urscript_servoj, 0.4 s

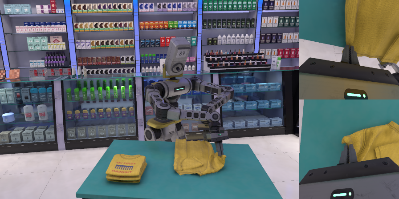R joints 78 31 -88 78 -121 77 -107, 590 -186 70, 35 -14 -93, -36 -93 0, 4. L joints 83 12 -103 100 -99 77 -139, 363 -13 33, 0 0 -100, -75 -67 0, 3. Torso joints 406. Base. Camera 1229 -1220 679, -75 62 -24, 64 76 -3
servoj([1.3634, 0.5373, -1.5300, 1.3701, -2.1052, 1.3422, -1.8709]) # right
rq_move(246) # right
servoj([1.4470, 0.2145, -1.7953, 1.7460, -1.7340, 1.3481, -2.4194]) # left
rq_move(248) # left
set_torso([0.406])
set_base([0.000, 0.000, 0.0000])

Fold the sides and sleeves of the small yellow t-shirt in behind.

servoj([1.3895, 0.6095, -1.5201, 1.5073, -2.1244, 1.4652, -1.6576]) # right
rq_move(243) # right
servoj([1.4590, 0.1976, -1.7829, 1.7613, -1.7219, 1.3652, -2.3917]) # left
rq_move(242) # left
